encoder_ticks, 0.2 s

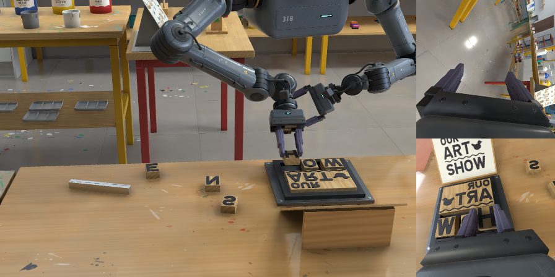R joints 73 50 -124 129 22 -85 -82, 451 -202 71, 77 -17 -61, -22 -97 -1, 39. L joints -1 37 -49 128 -62 -14 -107, 114 -41 41, -32 -81 -49, -70 -15 70, 94. Torso joints 350. Base. Camera 1776 -815 760, -88 25 -41, 28 96 -1
2876,2612,638,3512,2303,1080,1114,39,2036,2467,1492,3508,1342,1886,830,94,350,0,0,2048

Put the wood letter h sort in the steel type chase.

2889,2595,608,3497,2299,1086,1140,28,2036,2468,1492,3508,1342,1887,831,94,350,0,0,2048
